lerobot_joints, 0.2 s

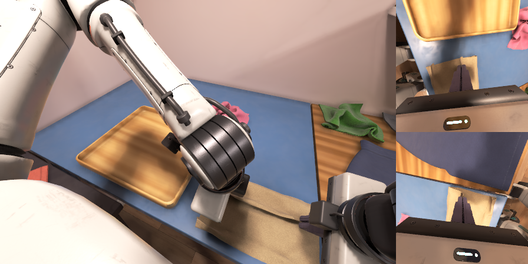R joints 107 32 -100 136 77 -81 8, 368 -83 28, 36 5 -93, -92 -11 -37, 2. L joints 123 25 -113 139 84 -72 29, 343 101 26, 36 5 -93, 93 11 36, 2. Torso joints 203. Base. Head 32 42. Camera 141 44 398, 63 39 -67, 53 -85 0
{"right_j1.pos": 106.8, "right_j2.pos": 31.9, "right_j3.pos": -100.4, "right_j4.pos": 135.6, "right_j5.pos": 77.4, "right_j6.pos": -81.4, "right_j7.pos": 8.1, "right_grip.pos": 2, "left_j1.pos": 123.2, "left_j2.pos": 25.1, "left_j3.pos": -113.5, "left_j4.pos": 138.9, "left_j5.pos": 84.4, "left_j6.pos": -72.2, "left_j7.pos": 28.9, "left_grip.pos": 1, "t1.pos": 202.6, "forward.pos": 0.0, "left.pos": 0.0, "turn_left.pos": 0.0, "pan.pos": 32.0, "tilt.pos": 42.0}

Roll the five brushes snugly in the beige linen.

{"right_j1.pos": 106.5, "right_j2.pos": 32.0, "right_j3.pos": -100.7, "right_j4.pos": 136.0, "right_j5.pos": 76.2, "right_j6.pos": -81.1, "right_j7.pos": 8.7, "right_grip.pos": 2, "left_j1.pos": 123.0, "left_j2.pos": 24.7, "left_j3.pos": -113.9, "left_j4.pos": 139.4, "left_j5.pos": 83.3, "left_j6.pos": -72.3, "left_j7.pos": 30.1, "left_grip.pos": 2, "t1.pos": 202.6, "forward.pos": 0.0, "left.pos": 0.0, "turn_left.pos": 0.0, "pan.pos": 32.1, "tilt.pos": 42.0}
